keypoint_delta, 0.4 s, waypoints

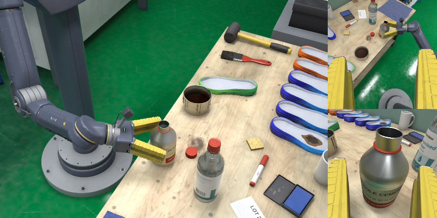R 19 892 761, 96 26 13, 13 0 -99, 110. L 8 518 1190, 7 59 -80, -95 -21 -24, 110. Camera 983, 2 70 71, 100 -2 0

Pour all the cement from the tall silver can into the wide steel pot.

R426469490501500495500500504 L500500500
